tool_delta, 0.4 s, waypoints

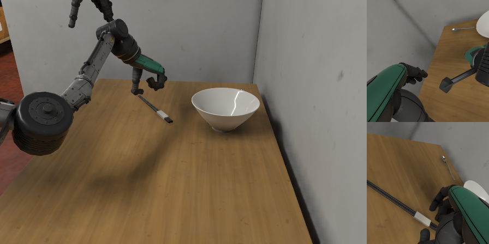R -98 388 898, 0 100 -1, 85 1 53, 21, tips 16 21 106, 17 71 107, 6 44 73, -10 40 66, -22 39 59. L -255 184 937, 0 100 0, -75 0 -66, 96, tips 15 12 123, 21 -106 124, 4 -106 125, -13 -107 122, -28 -104 102. Camera 462, 0 47 88, 100 -1 0

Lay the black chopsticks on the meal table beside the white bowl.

R516517532499500501491t501508498i501491499m500499499r500501499l501500499 L500500500
